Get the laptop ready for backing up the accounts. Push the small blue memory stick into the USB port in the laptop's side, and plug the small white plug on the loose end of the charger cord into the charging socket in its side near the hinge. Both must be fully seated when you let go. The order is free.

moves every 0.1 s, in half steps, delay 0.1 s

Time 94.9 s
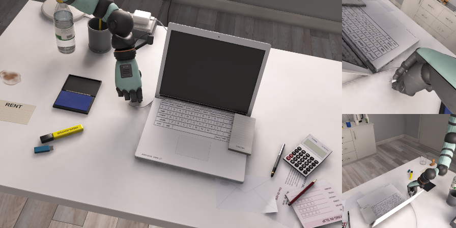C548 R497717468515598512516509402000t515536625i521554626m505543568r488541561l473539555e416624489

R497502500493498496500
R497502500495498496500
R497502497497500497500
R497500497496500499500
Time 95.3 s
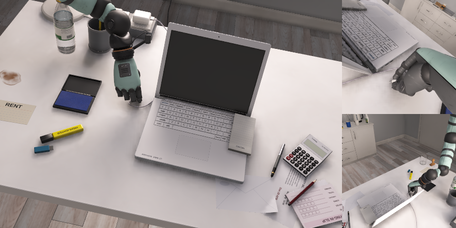C548 R496717468518598508517505402000t516536625i521554626m505544569r488541561l473539555e416623488

R500500500
R500502500500500500500
hold
Rt501505498
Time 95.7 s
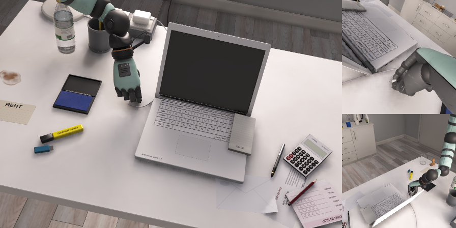C548 R496717467518598507517503402000t516536625i521554626m505544569r488541561l473539555e416623488

R500500500
R498498499504504495500l500500501
R497496500508510491500i500495499
R496496499513516485500
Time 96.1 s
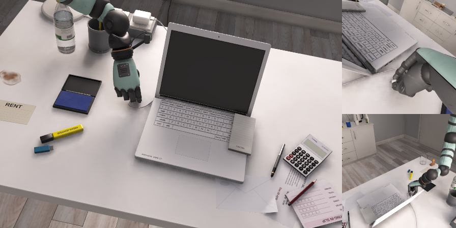C548 R496717467521597508515505401000t515536624i521554626m505544569r488541561l473539555e415623488

R498496499517520480500
R497498497520524480500
R499500502520524480500
R499500502518524479500
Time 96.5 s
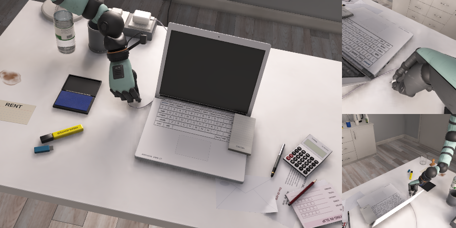C548 R496716467536592516501517401000t515536624i521555627m505544569r488541561l473539556e410623488

R497502503518522479500
R499502502518522479500
R499504502518524479500
R496504502518522479500
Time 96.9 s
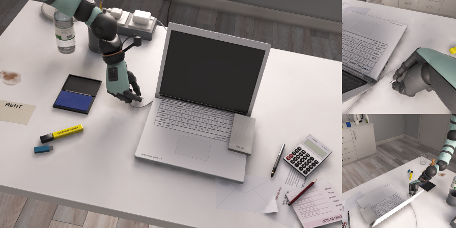C548 R497716468553582520488531406000t515536624i521555627m505544569r488541561l473539556e405622489

R496504502516518482500
R497504500510514488500
R499504502506508492500
R497504500
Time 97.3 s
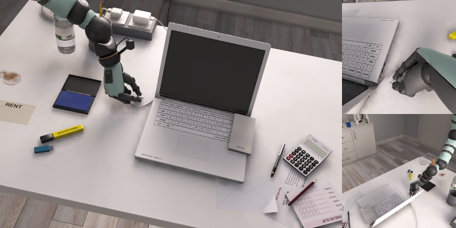C548 R496717468565573520480542412000t515536624i521555627m505544569r488541561l473539556e402621490

R496504499498500499500
R497504497496500499500
R497502497493498499500
R496502499491496498500
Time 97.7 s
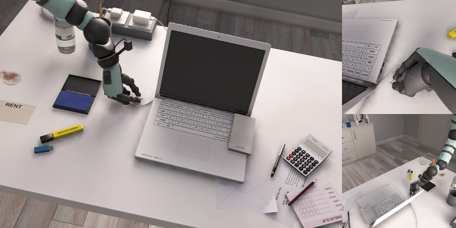C548 R496718468566572519480541411000t515536624i521555627m505544569r488541561l473539556e402621490

R496502499490496497500
R496502499490498497500
R497502497491498498500
hold
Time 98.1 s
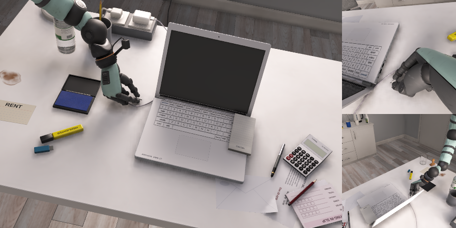C548 R495718468567572516484535408000t516536624i521555627m505544569r488541561l473539556e402621487

Rt500505499i500494498
hold
hold
R502500501493498505500
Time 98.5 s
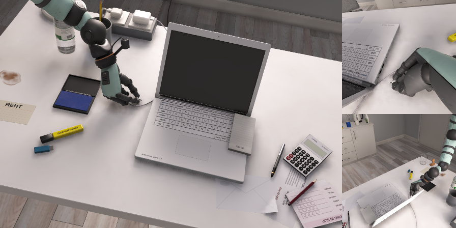C548 R495718467568572515484534407000t515535625i521554626m505544569r488541561l473539556e403621487

R503498503487498510500
R506496505481498513500
R508496506476498516500
R509498508472496518500
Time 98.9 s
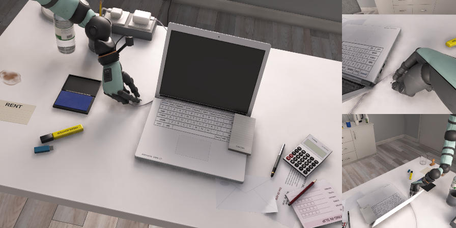C548 R495718468561578508483522404000t515535625i521554626m505544569r488541561l473539556e407622484

R509498508470496519500
R506498508470496519500
R506498508473498516500
R506500505478498513500
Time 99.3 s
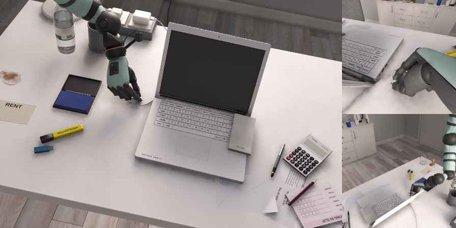C548 R496717469550586491485499401000t515536625i521554626m505544569r488541561l473539556e420624488

R505500504487498510500
R502500501493500505500
hold
hold
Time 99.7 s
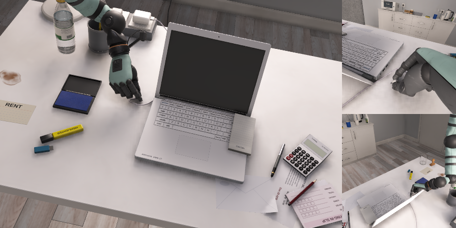C548 R497717469545588484486489402000t514536624i521554626m505544569r488541561l473539556e428624493

hold
Rt501502499i500498499
Rt499500500i500499500
Rt500499500i500501500
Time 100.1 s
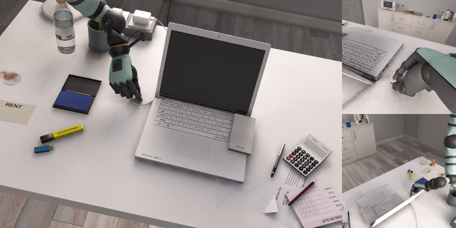C548 R497717469545588484486489402000t514536624i521554626m505544569r488541561l473539556e428624494

Rt500499500
Rt500499500i500501500
Rt500499500i500502500
Rt500495500i500505500
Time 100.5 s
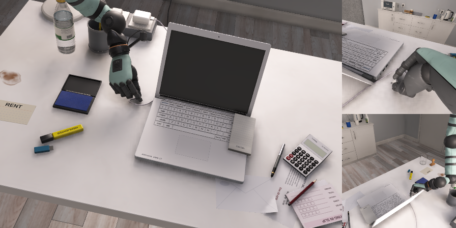C548 R497717469545588484486489402001t514534625i521556627m505544569r488541561l473539556e428624494

Rt501496500i501506499m500500503r500499503l500499502
Rt501498500i501504499m500500504r500499504l500499503
Rt501501500m500500504
Rt500502500m500500503r500500502
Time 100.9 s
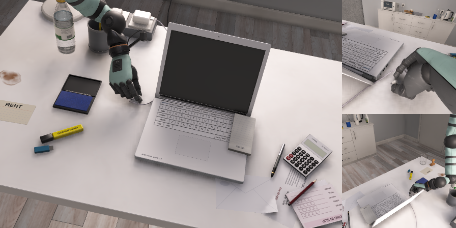C548 R497717469545588484486489402006t515531625i522561626m505543572r489540564l473538558e429624494

Ri500499500l500500501
Rr500500501
R502498501
R503498503
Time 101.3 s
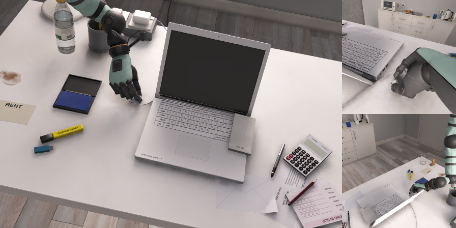C548 R497717469545588484486489402004t515532625i522560626m505543574r489540565l473538559e429624494

hold
hold
hold
hold
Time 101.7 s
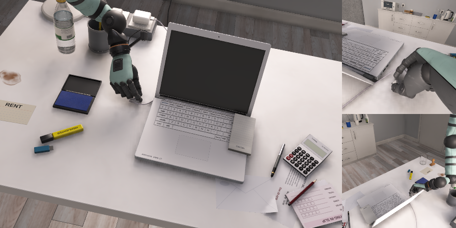C548 R497717470545588484486489402004t515532625i522560626m505543574r489540566l473538559e429624494

hold
R500500500500494500500
R499500502498490499500
R497500500498488499500
R500500503501490498500
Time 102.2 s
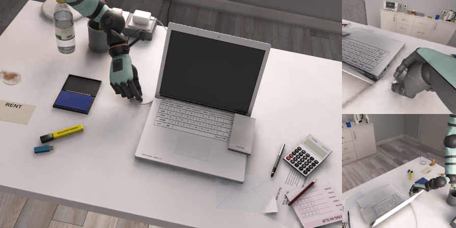C548 R497717470546587485490489401004t515532625i522560626m505543574r489540566l473538559e427624493

R499500502501494498500
hold
hold
hold
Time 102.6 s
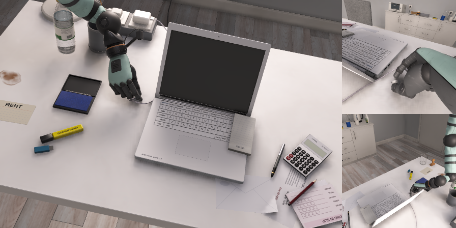C548 R497717470547587488494489401004t515532625i522560626m505543574r489540566l473538559e425624491

hold
Rt500502500i500498500
Rt500505500i499495500
Rt500505500
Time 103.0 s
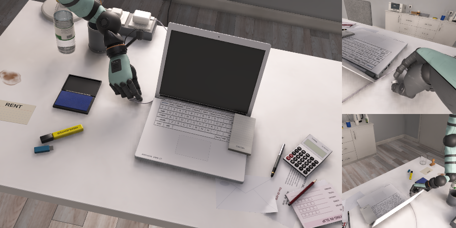C548 R497717470548587488494489401004t515533625i522560626m505543574r489540566l473538559e425624491

Rt500505500i499495500
Rt500502500
Rt501505498i500495498m500500499r500500499l500500499
Rt501506498i500494497m500500497r500500497l500500497
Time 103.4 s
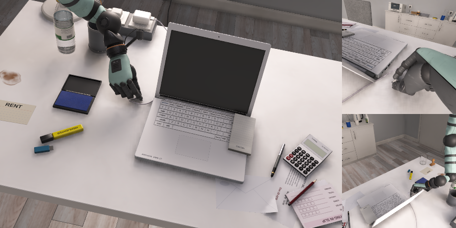C548 R497717470548587488494489401000t515536625i521556626m505543574r489540566l473538559e425624491

Rt501508497i499492497
Rt501508498m500500497r500500497
Rm500500497r500500497l500500498
Rm500500497l500500498
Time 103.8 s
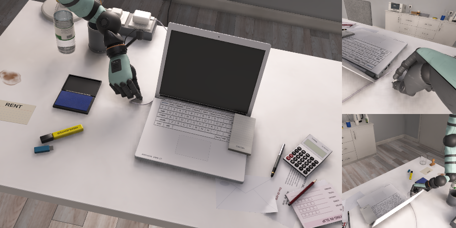C548 R497717470548587488494489401000t514538624i521555626m505543571r489540563l473538557e425624491

Rm500500497r500501498
Rm500500497r500501498l500501498
Rt502508498m500501498
hold
hold
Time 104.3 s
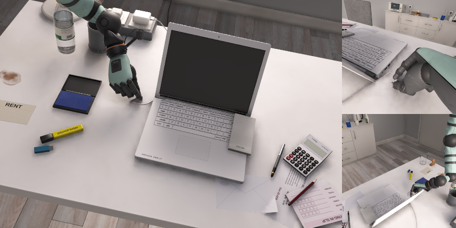C548 R497717470548587488494489401000t514538624i521555626m505544566r488541559l473539554e425624491

hold
R501500498503498505500
R503500497505494512500
R502498494507490519500
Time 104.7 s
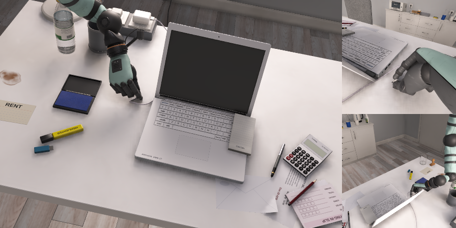C548 R497717470545589490496491401000t514538625i521555626m505544566r488541559l473539553e424624490

R504498493512488523500
R504498493512490523500
R504498495510490522500
R503500497507492516500
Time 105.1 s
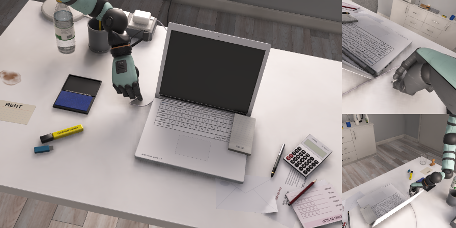C548 R497717469530595500505498400000t514538625i521555626m505544566r488541559l473539553e420624488

R500502497504494511500
Rt503507498i499492497m500500499r500501499l500501499
R498502499502500501500
R497504500
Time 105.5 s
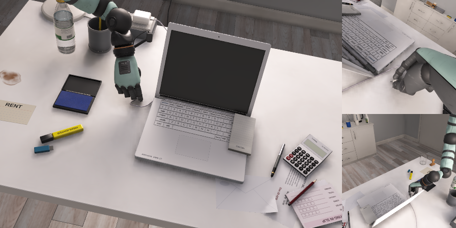C548 R497717469523597504508502400000t514538625i521555626m505545565r488542558l472539553e419624489

R497504500
hold
hold
hold
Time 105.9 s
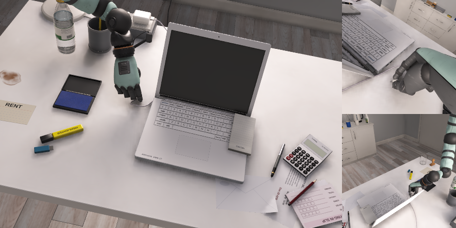C548 R497717469523597504508502400000t515538625i521555626m505544565r488542558l472540552e419624489

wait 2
R498504499504500501500
R497504497510500501500
R497504495514500502500
R498504496514500502500
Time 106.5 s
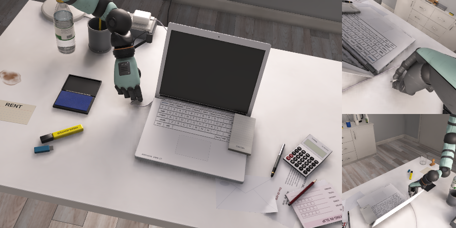C548 R497717469523597507508506400000t515538625i521555626m505544565r488542558l472540552e417624488

R497504497510500501500
R496504499507500501500
hold
R494504500
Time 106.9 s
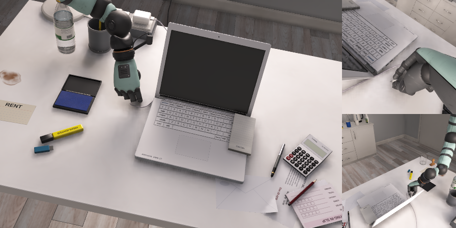C548 R497717468522596515508514401000t515538625i521555626m505544565r488542558l472540552e415623489

hold
hold
hold
hold
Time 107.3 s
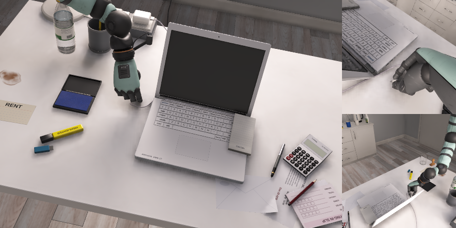C548 R497717468522596516508514401000t515538625i521555626m505544565r488542558l472540552e414623489

hold
R497504497506502502500
R498504496513502506500
R500504494519500508500
R501504496520498507500
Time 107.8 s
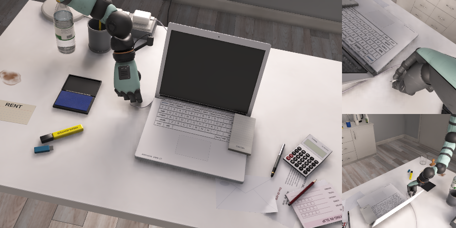C548 R497717468521596520507519402000t515537625i521555626m505544565r488542558l472540552e414623490

R501504496510490503500
R500504497498480499500
R500504500494474495500
R499504502492474494500
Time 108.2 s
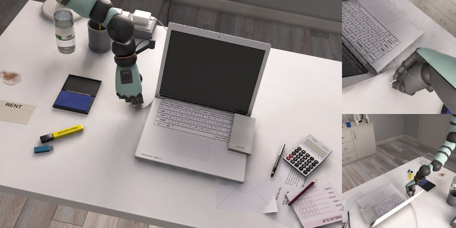C548 R498717467516594529515527405000t515537625i521555626m505544565r488542558l472540552e413623492

R499502502493480496500
R499502502494484498500
R500504500
R500504500498498499500
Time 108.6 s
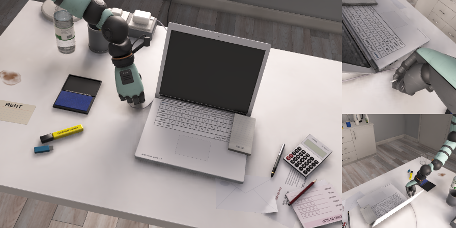C548 R498717467515595527531521407000t515537625i521555626m505544565r488542558l472540552e410623492

hold
hold
hold
R499502502497494497500
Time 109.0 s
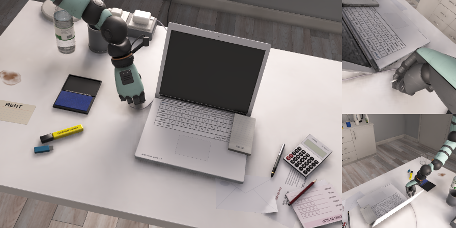C548 R498717467515595526532521407000t515537625i521555626m505544565r488542558l472540552e410623492

R499502502492488494500
R499504502492486491500t500508497
R499504502492484491500
R499504502491484492500
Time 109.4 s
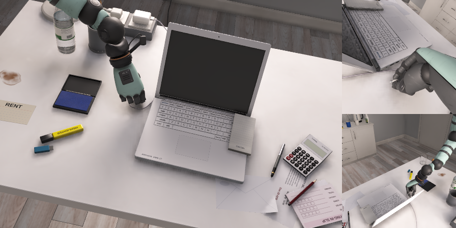C548 R498717467517596524539516409000t515537625i521555626m505544565r488542558l472540552e408622493

R499504502491486492500
R499502502492488491500
R497502500495490493500
hold
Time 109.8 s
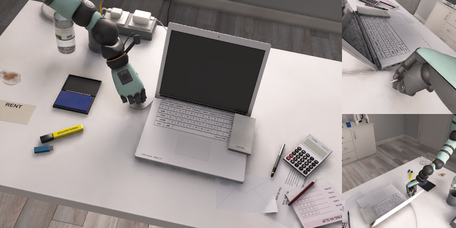C548 R498717467520596520550507414000t515538624i521555626m505544565r488542558l472540552e405622493

hold
hold
R500502500
R500500500
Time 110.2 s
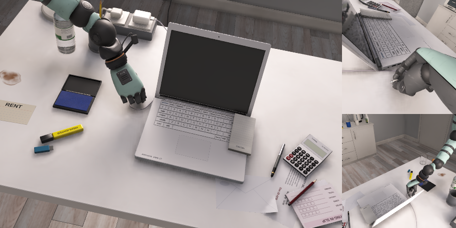C548 R498717467521596519552506415000t515538624i521555626m505544565r488542558l472540552e404622494

R500496500498504499500
R500492500500508497500
R500490500504512495500
R500490500505516494500
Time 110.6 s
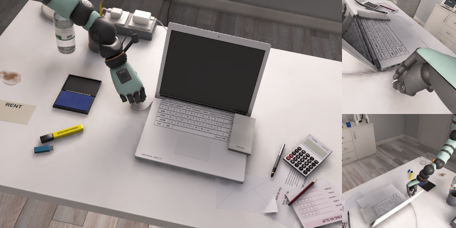C548 R498716467523596519548505413000t514538624i521554626m505544565r488542558l472540552e404622493

R499494502506522492500t503505499i500494498m500500501r500500501l500500501
R499496504508528491500t503504499m500500502l500499501
R499498504508532491500r500499502l500499502
R500498503509532489500
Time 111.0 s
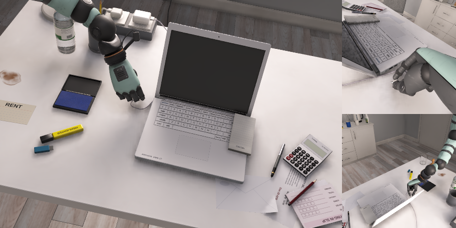C548 R498715468532593519532508406000t514538624i521554626m505544566r488542559l473539553e403621491

R502498504509532489500
R500500503509532489500
R502500504509532489500
R499500504508532491500
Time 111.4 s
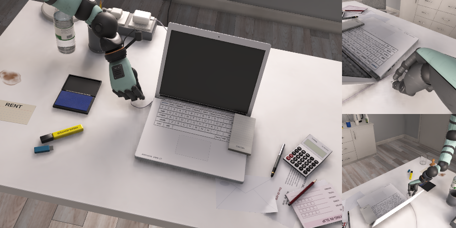C548 R499714468544588516509513401000t515538624i521554626m505544567r488541560l473539554e406622487

R499500504508532491500
R502500504509532489500
R502500504509534489500
R500500506508534491500
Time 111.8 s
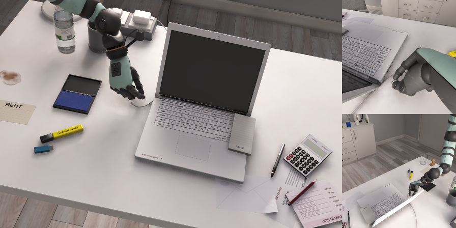C548 R499714469554584509485520403000t515538624i521554626m505544567r488541560l473539554e410623486

R500500506508532491500
R500502503509532489500
R502502504509532489500
R505500504511530491500
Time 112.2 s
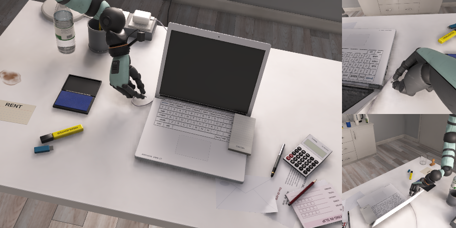C548 R499714469562579500464528411000t515538624i521554626m505544567r488541560l473539554e415623486

R503502503509526492500
R503504500509522492500
R504504498508514494500
R505506494505506497500
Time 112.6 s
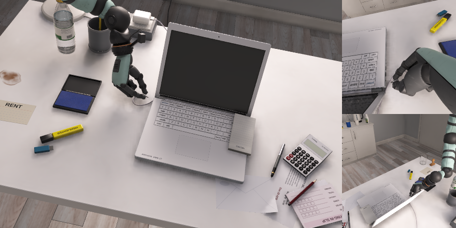C548 R500714470566575493450537422000t515538624i521554626m505544567r488541560l473539554e418624488

R505506494505502497500
R505506494504502495500
R504506493504502495500
R507506495505502497500
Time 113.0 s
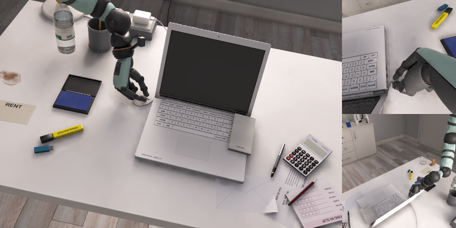C548 R502716468568573494450541424000t515538624i521554626m505544567r488541560l473539554e418624488

R504504495504500498500
hold
hold
hold
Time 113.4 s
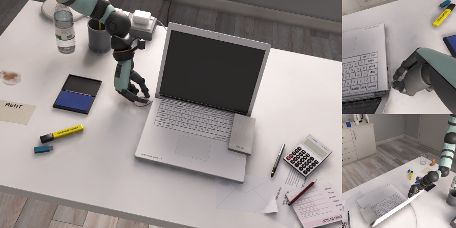C548 R502716467569572496450544425000t515537624i521554626m505544567r488541560l473539554e417624489

R503500500500502500500
R506500500500506500500
R507500498500506500500
R506500500500506500500
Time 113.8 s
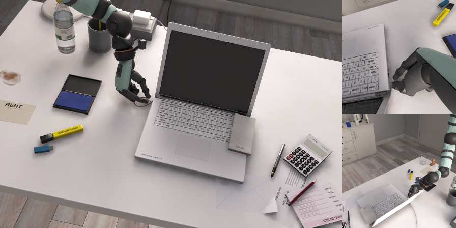C548 R503716467569572494448544427000t515538624i521554626m505544567r488541560l473539554e418624489

hold
hold
R498500499
hold
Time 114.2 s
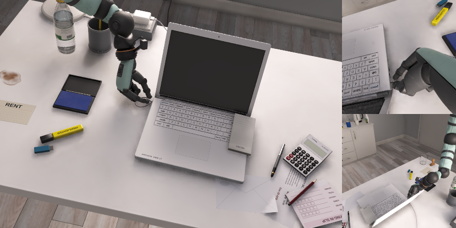C548 R503716467569572492446544428000t515537624i521554626m505544567r488541560l473539554e420624489

hold
R501502498
hold
R501500498
hold
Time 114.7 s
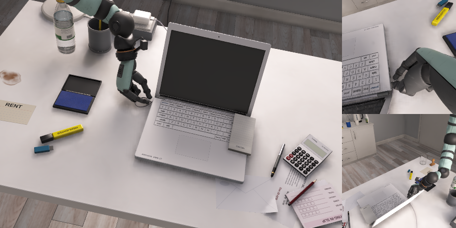C548 R504716467569572493446544428000t515537624i521554626m505544567r488541560l473539554e420624489

R501500498
R503502500
R503502500
R503502500
R501500498
